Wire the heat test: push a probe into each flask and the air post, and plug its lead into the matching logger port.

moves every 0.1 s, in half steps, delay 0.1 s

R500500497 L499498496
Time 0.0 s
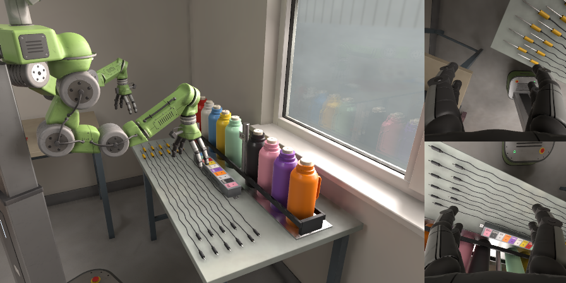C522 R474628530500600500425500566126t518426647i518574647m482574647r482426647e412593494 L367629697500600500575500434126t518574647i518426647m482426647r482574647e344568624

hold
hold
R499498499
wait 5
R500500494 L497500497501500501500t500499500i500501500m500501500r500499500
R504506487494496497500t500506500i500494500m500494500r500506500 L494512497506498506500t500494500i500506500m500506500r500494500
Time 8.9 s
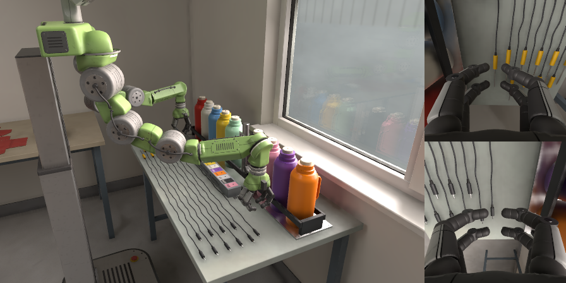C522 R537664497500600500591500542019t518482631i518518630m482518630r482482631e459603503 L450660683500600500409500458020t518518647i518482647m482482646r482518647e396591629

R500506500e504506501 L500508500e503508503
R500522500e504522501 L500524500e503522503
R499536501e503536500 L499536499e501536501
R497540500e501540501 L497540500e501542501
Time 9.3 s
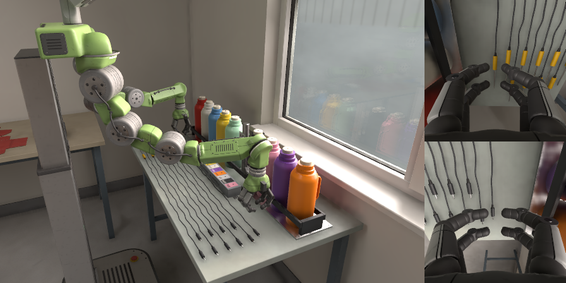C522 R536666497500600500591500542019t518482631i518518630m482518630r482482631e459605503 L450662683500600500409500458020t518518647i518482647m482482646r482518647e396593629

R497534500e501536501 L497534500e501538501
R497520500e503524500 L497520500e503524503
hold
hold
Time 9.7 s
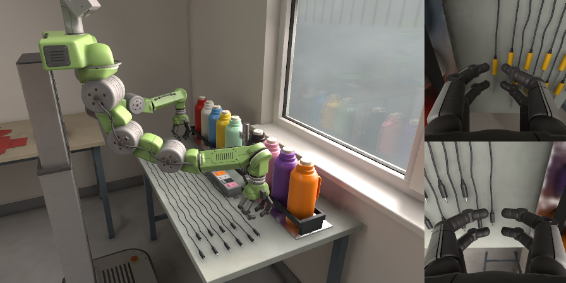C522 R536674497500600500591500542019t518482631i518518630m482518630r482482631e459613503 L450670683500600500409500458020t518518647i518482647m482482646r482518647e396601629

hold
hold
hold
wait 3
R496514499 L499516499
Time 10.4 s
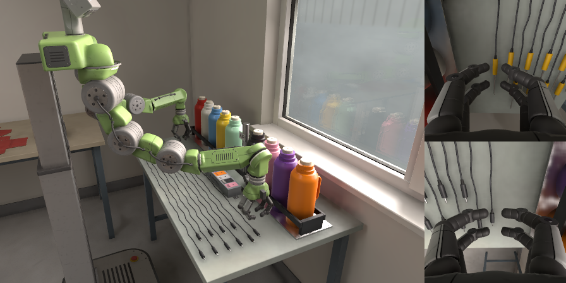C522 R537674497500600500591500542019t518482631i518518630m482518630r482482631e459613503 L450670683500600500409500458020t518518647i518482647m482482646r482518647e396601629

R496530496 L499534499500502500500
R496540496 L497548497
R496542496500502500500 L500550497501502499500
R496542496 L500544497
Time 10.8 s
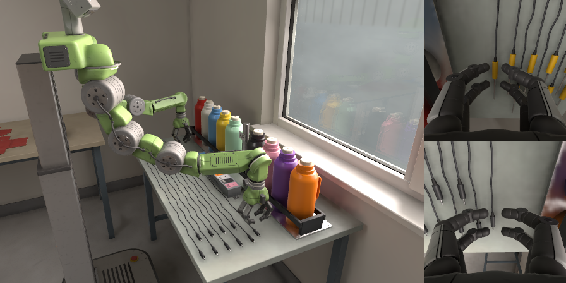C522 R536679497500600500591500542019t518482631i518518630m482518630r482482631e459615503 L450676683499600499409499458020t518518647i518482647m482482646r482518647e396603629

R497538497 L499536499
R501528501500500497500 L497528500
R506516503 L499522499
R506512503 L499512499
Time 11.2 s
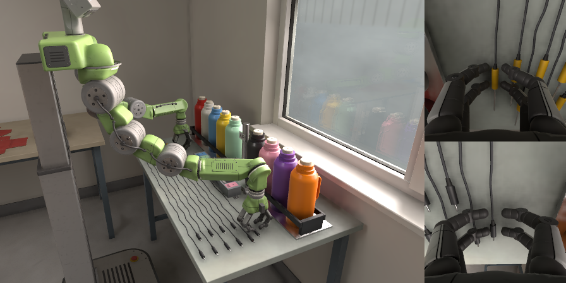C522 R536688496500600500591500541019t518482631i518518630m482518630r482482631e460616502 L450685683500600500409500459020t518518647i518482647m482482646r482518647e396606629

R501514501
R500510503
Li500499500
R499504501 Lt500501500
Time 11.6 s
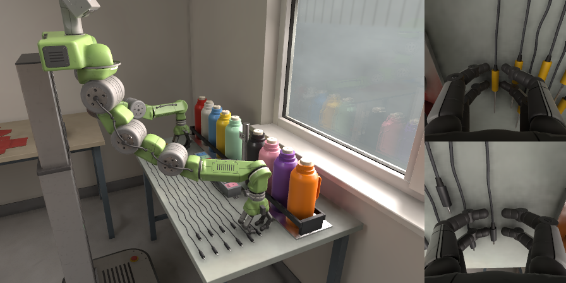C522 R537690497500600500591500541019t518483630i518518630m482518630r482482630e461616503 L450686683500600500409500459020t518518647i518482647m482482646r482518647e397607629

Ri500500501
hold
Rm500500501 Lm500499500
Ri500501501
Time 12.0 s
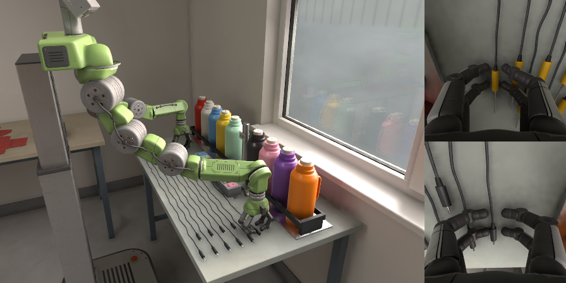C522 R537690497500600500591500541019t518482630i518517630m482518630r482482630e461616503 L450686683500600500409500459020t518518646i518482646m482482646r482518646e397607629

Rt500500501r500500501
hold
Rt500502501i500498501m500497501r500502501 Lt500498500i500502500m500502500r500498500
Rt500505500i500495500m500495500r500505500 Lt500495500i500504500m500504500r500495500
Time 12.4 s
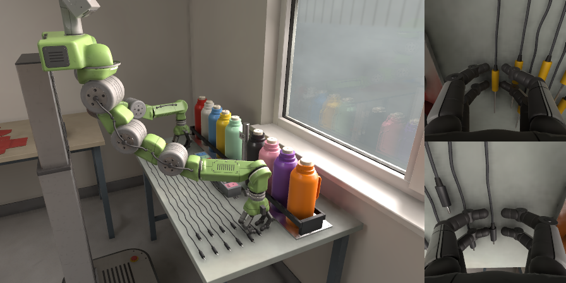C522 R537690497501600500591499541019t518482630i518517630m482517631r482482630e461616503 L450686683500600500409500459020t518518646i518482646m482482646r482518646e397607629

Rm500495500
Rt500504500i500495500m500495500r500505500 Lt500495500i500504500m500504500r500495500
Rt500503500i500495500m500495500r500505500 Lt500495500i500504500m500504500r500495500
Ri500495500m500500501r500500501 Li500504500m500504500
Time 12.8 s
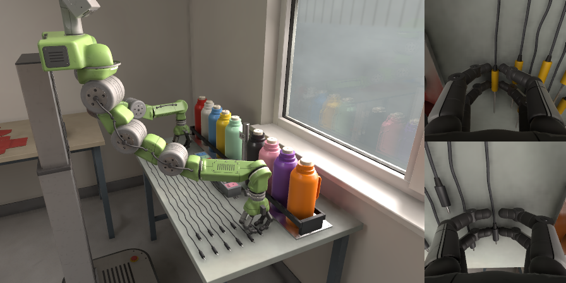C522 R538690497501600500591499541009t518487630i518512630m482513630r482487630e461616503 L450686683500600500409500459012t518513646i518486646m482485646r482514646e397607629

Rt500503500i500495500m500501500r500499500 Lt500495500i500504500m500499500r500501500
Rt500503500i500495500 Lt500495500i500504500m500499500r500501500
Rt500504500i500495500 Lt500499500i500501500m500502500r500498500
Rt500504500i500495500 Lt500497498i500506497m500508497r500493497
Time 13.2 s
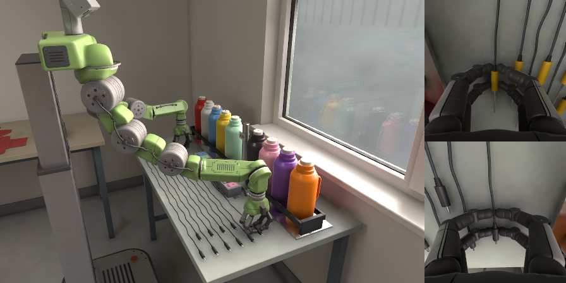C522 R538690497501600500591499541000t518491630i518507630m482513631r482486630e461616503 L450685683500600500409500459004t518509647i518489647m482485647r482514647e397607629

Rt500504500i500495500 Lt500494497i500511495m500512496r500488496
Rt500503498i500493496m500493497r500507497
Rt500512491i500481486m500480488r500520488 Li500509496
Rt500520484i500471474m500471477r500529477
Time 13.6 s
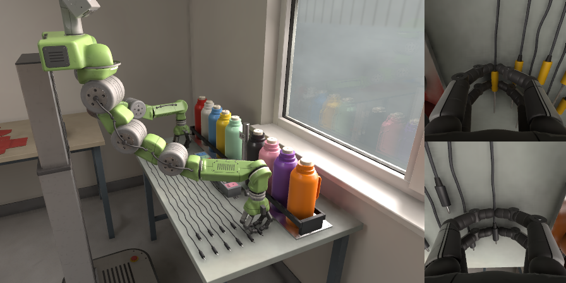C522 R538690497501600500591499541000t518492631i518506631m482511630r482488630e461615503 L450686683500600500409500459002t518508646i518490646m482487646r482512646e397607629

Rt500521482i500470471m500470474r500530474
Rt500520483i500470472m500471475r500530475
Rt500519485i500472474m500470476r500530477
hold
hold
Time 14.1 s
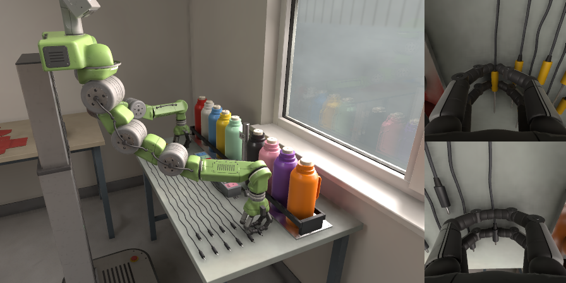C522 R537690497500600500591500541000t518494629i518503629m482510629r482489629e461616503 L450686683500600500409500459002t518508646i518490646m482487646r482512646e397607629

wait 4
R497482500 L497482500
R496460504501502501500 L500460497499500499500
R490444527511504500500 L509436489493496490500
R479442551521506502500 L515428475483490483500
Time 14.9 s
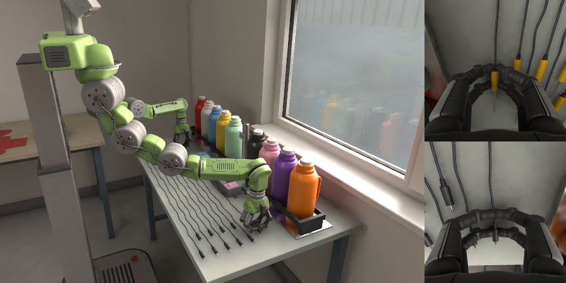C522 R537687497500600500591500541000t518494629i518503629m482510629r482489629e460615503 L450682683500600500409500459002t518508646i518491646m482487646r482512647e396606629

R473454567530508505500 L519436468478486477500
R472468577535510505500 L525450465478486474500
R472478580538512505500 L528462465476486473500
R472480580538512505500 L529464464475486474500
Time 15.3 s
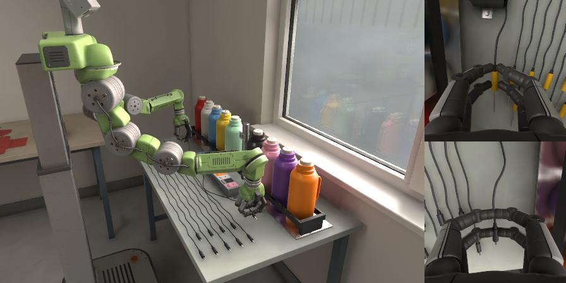C522 R532677511499598520594494535000t518494629i518503629m482510629r482489629e456615503 L455669676517598488414509450002t518508646i518491646m482487646r482512647e393601627

R472480580535510505500 L526464464475484474500
R470478582537510503500 L525460465475484471500
R470476582538510505500 L522458468475486471500
R470476582538510505500 L523456472476486473500
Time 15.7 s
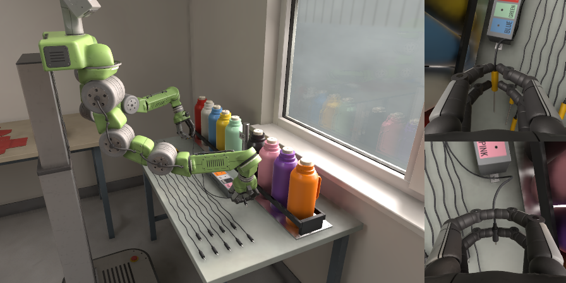C522 R527672529499590545596489525000t518494629i518503629m482510629r482489629e450616505 L462660668538589475422515439002t518508646i518491646m482487646r482512647e389600625

R472474583538512505500e469520508 L522452476476486473500e485512493
R472472583537512503500 L520448481476486473500e483514494
R472468583537510503500e480508505 L516440488476486473500e485512495
R472466583537510503500 L516434493476486473500e486512497
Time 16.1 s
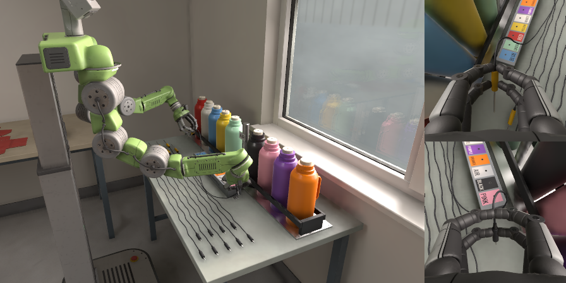C522 R520667547501575567598487513000t518494629i518503629m482510629r482489629e443620506 L468650663558574466433519428002t518508646i518491646m482487646r482512647e385601623

R470464584537510503500 L511432497475486474500e487508498
R472462583537510503500e480508505 L510426504475484474500e489508500
R473458582537510503500 L508416511476484473500e490508504
R472458583537512503500 L505412517475486471500
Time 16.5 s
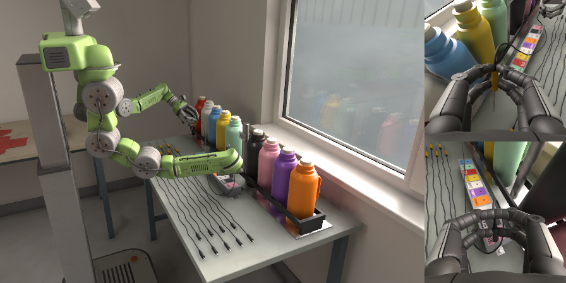C522 R515658566504555584599488503000t518494629i518503629m482510629r482489629e435621509 L472634663575555462446517418002t518508646i518491646m482487646r482512647e382603622

R473456582534512503500 L504408521475486471500
R473454582534510503500 L504406521476486473500
R473456582535510502500 L505406523478484471500
R473456582537510503500 L510406521479484473500
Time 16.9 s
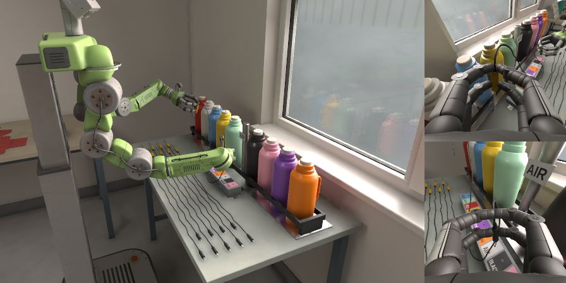C522 R509648585510533594599492492000t518494629i518503629m482510629r482489629e427625511 L473614667588531463458512410002t518508646i518491646m482487646r482512647e380602624

R473456582535510502500 L518412522478484474500
R475458577532510502500 L529416522479482476500
R479468562527508502500 L546432519485480479500
R486476544520506503500 L563450517490478484500
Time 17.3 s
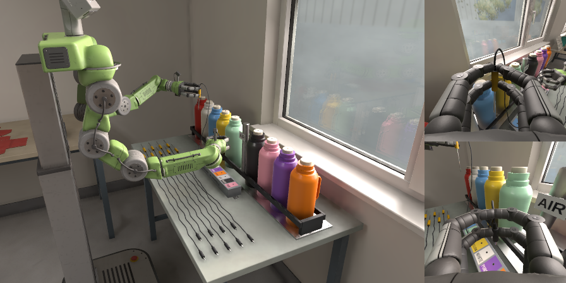C522 R504638603517509598599498483000t518494629i518503629m482510629r482489629e422627513 L478594673596508472471504404002t518508646i518491646m482487646r482512647e380601624

R493486521511504500500 L576474513494480491500
R497494506 L579490510499482496500
L568500507500484500500
L552500505501488501500
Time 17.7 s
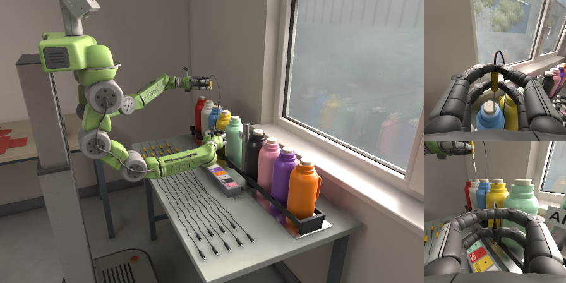C522 R502635609520500598598500480000t518494629i518503629m482510629r482489629e420628514 L493587677599500485485500401002t518508646i518491646m482487646r482512647e386600625

L528500501501492501500
hold
hold
hold
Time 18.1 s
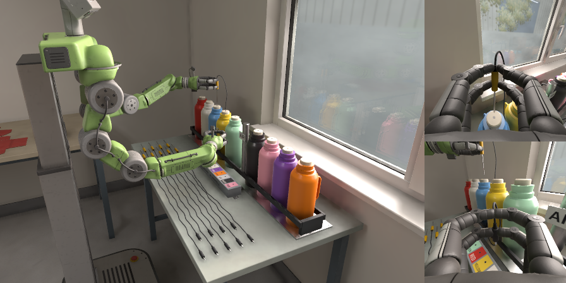C522 R502635609520500598598500480000t518494629i518503629m482510629r482489629e420628514 L501587678600500491491500400002t518508646i518491646m482487646r482512647e389600626

hold
hold
L501500499
R500498497
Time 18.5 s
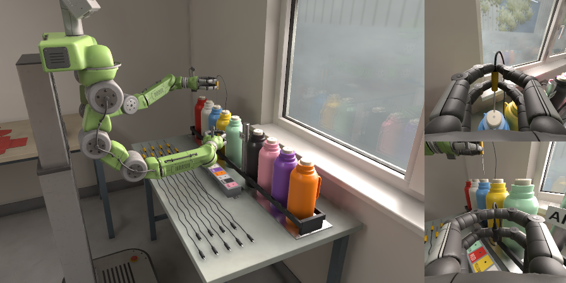C522 R502635609520500598598500480000t518494629i518503629m482510629r482489629e420628514 L501587678600500491491500400002t518508646i518491646m482487646r482512647e389600626

hold
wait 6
L497498497
L497496497
L497496497
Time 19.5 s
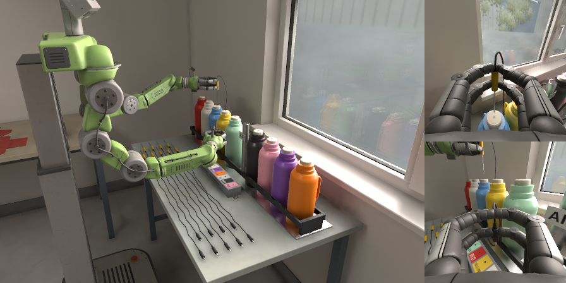C522 R502635609520500598598500480000t518494629i518503629m482510629r482489629e420628514 L501587678600500491491500400002t518508646i518491646m482487646r482512647e389600626

hold
hold
L497508497
L497518497
L499520499
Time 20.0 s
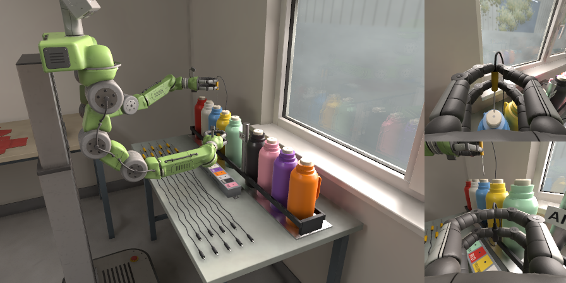C522 R502635609520500598598500480000t518494629i518503629m482510629r482489629e420628514 L501589678600501491491501400002t518508646i518491646m482487646r482512647e389600625

L499516499
L499512499
L499512499
hold
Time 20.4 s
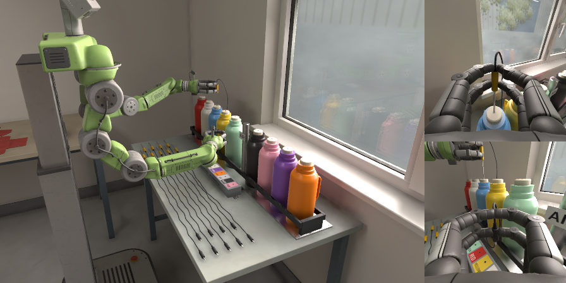C522 R502635609520500598598500480000t518494629i518503629m482510629r482489629e420628514 L501592678600500491491500400002t518508646i518491646m482487646r482512647e389602625

hold
L499498496
hold
L499500499t500492496i500511495m500513494r500487494
L499514499t500487493i500519491m500521490r500479490
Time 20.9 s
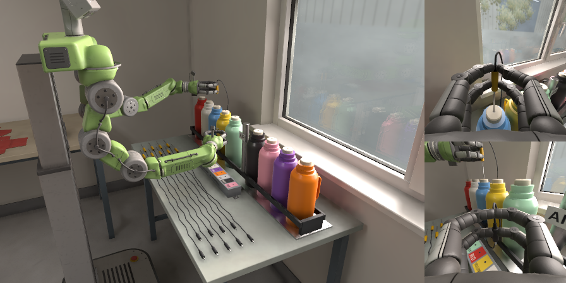C522 R502635609520500598598500480000t518494629i518503629m482510629r482489629e420628514 L501593678600501491491500400002t518508646i518491646m482487646r482512647e388602625

L500530497t500484492i500523489m500525488r500476488
L500540497i500523488r500476488
L500546497
L500548497
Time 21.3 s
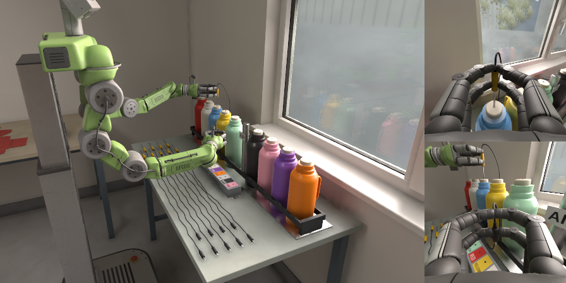C522 R502635609520500598598500480000t518494629i518503629m482510629r482489629e420628514 L501599678600500491491501400000t518507646i518492646m482488646r482511646e388604625

L501560496
L503564497499500504500
L504572499
L506558497t499489494i500517491m500520491r500481491
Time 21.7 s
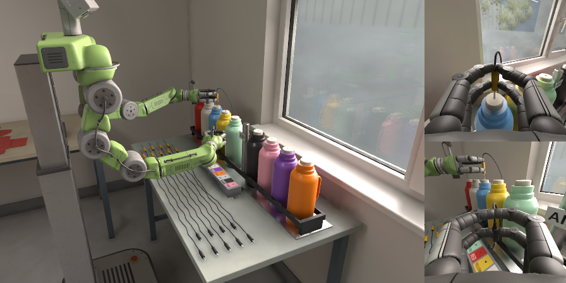C522 R502634608520500598598500480000t518494629i518503629m482510629r482489629e421628514 L500606678600499491491501400000t519507646i518492646m482488646r482511646e389607625

L504550496
L504538496t500488494i500519491m500521490r500479490
Lt500487493i500520490m500522489r500478489
Lt500486493i500521489m500523489r500477489
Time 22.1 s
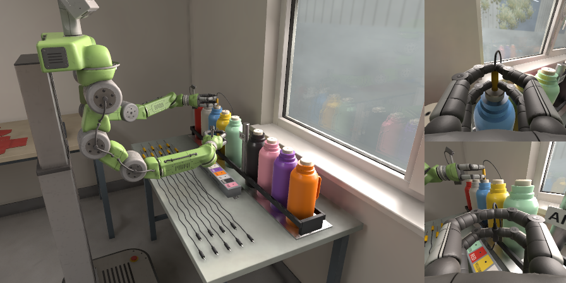C522 R502634608520500598598500480000t518494629i518503629m482510629r482489629e421628514 L500611678600499491491501400000t519507645i518491646m482488646r482511646e389609625

Lt499485493i500522489m500524488r500476488
hold
R501502504 L504526496
R497506520 L504518496
R488512539499504501500 L503508497
R478516563499508501500 L503504497
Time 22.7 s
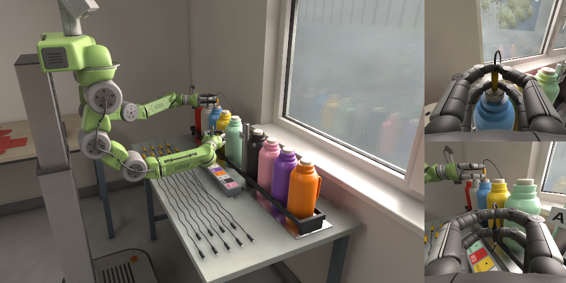C522 R501635611520500598598500480000t518494629i518503629m482510629r482489629e421628514 L500611678600499491491501400000t519507646i518491646m482488646r482511646e388609625

R472518580499510501500 L501500496
R466520588499510501500 L501500496
R464522590500510500500
R463526586500510500500
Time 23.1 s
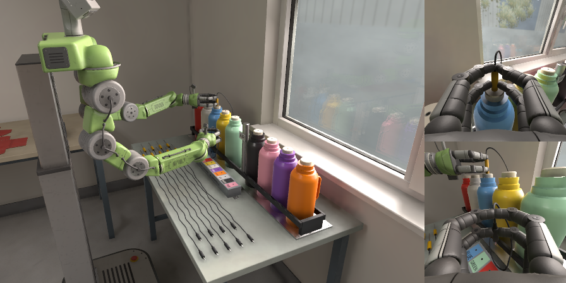C522 R495640629527501596596501473000t518494629i518503629m482510629r482489629e420629518 L500611678600500491491500400000t518507646i518491646m482488646r482511646e388609625

R465530579499508501500
R465542559499506501500
R467556538500504500500
R473560518500502500500
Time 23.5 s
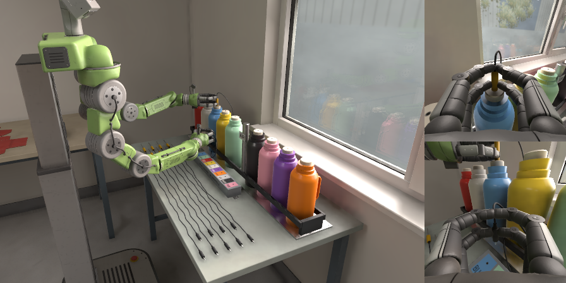C522 R488648644532502595595501468000t518494629i518503629m482510629r482489629e421631525 L500611678600500491491500400000t518507646i518492646m482488646r482511646e388609625

R481554507
R489548503
R493538501
R496522499
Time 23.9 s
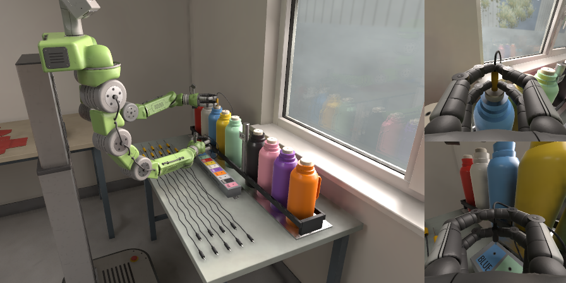C522 R484659646533502594594501467000t518494629i518503629m482510629r482489629e420636527 L500611678600500491491500400000t518507646i518492646m482488646r482511646e388609625

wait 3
Lt500487493i500520490m500523489r500478489
Lt500489494i500517491m500520491r500481491
Lt500491495i500515493m500517492r500484492
Lt500492496i500513494m500515493r500485493
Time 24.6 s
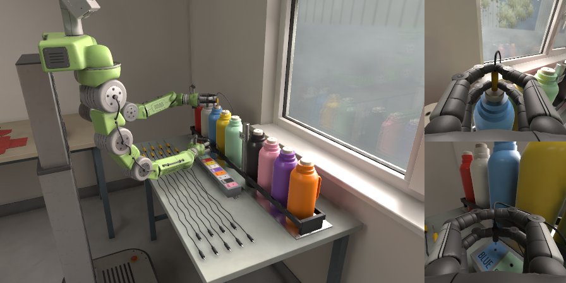C522 R484661646533502594594501467000t518494629i518503629m482510629r482489629e420636527 L500611678600500491491500400000t519507646i518491646m482487646r482511646e388609625

Lt500492497i500512495m500514494r500486494
L501500496t500493497i500511496m500513495r500487495
Li500510496m500512495r500488495
R499506496
R496512496 Lt500494498i500510496r500489496
R496514496 Lm500512496
R499514496 Li500509496
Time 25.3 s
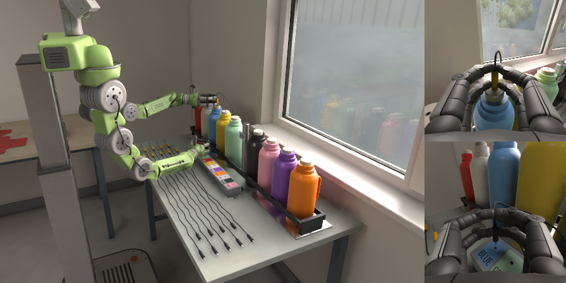C522 R483663646533502594594501467000t518494629i518503629m482510629r482489629e420636527 L500611678600500491491500400001t519507646i518491646m482487647r482512646e388609625

R499514496
R499512496
R499508496
Rr500530476
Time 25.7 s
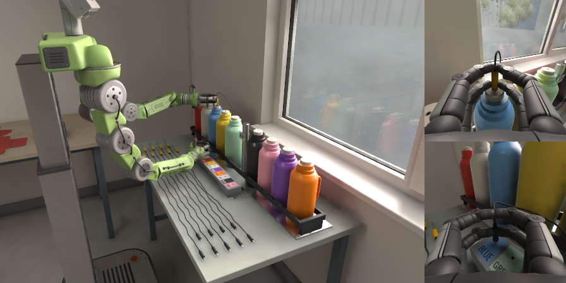C522 R483665646533502594594501467000t518494629i518503629m482510629r482489629e421637528 L500611678600501491491500400001t519508646i518491646m482487647r482512647e388609625

hold
hold
hold
R499514496
R497524494
